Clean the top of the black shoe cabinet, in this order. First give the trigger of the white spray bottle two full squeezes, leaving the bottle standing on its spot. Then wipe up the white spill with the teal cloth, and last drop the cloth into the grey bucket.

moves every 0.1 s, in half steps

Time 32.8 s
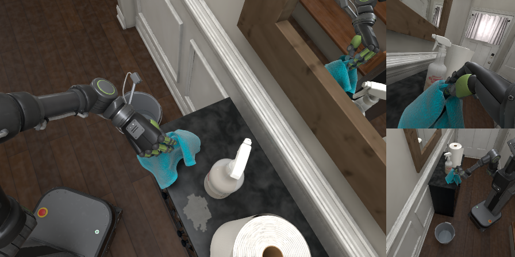C567 R498658307562578498546462420002t515538613i526554611m507557616r488547555l474545551e418592278

R465428570507484499500
R471438559507486499500
R477452547506488501500
R485470528503492499500
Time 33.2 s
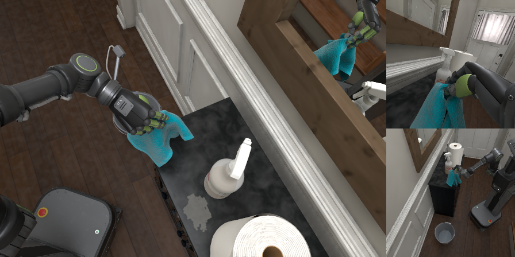C567 R493648318562578507553465422002t515538613i526554611m507557616r488547555l474545551e414590274

hold
hold
hold
hold
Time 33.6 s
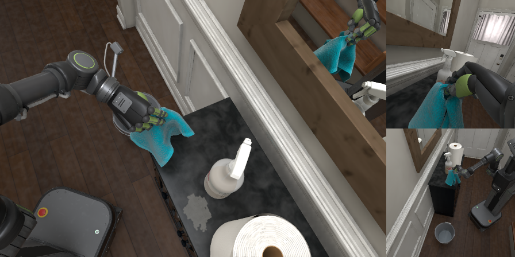C567 R493647319562578507553465423002t515538613i526554611m507557616r488547555l474545551e414590274

hold
hold
hold
hold
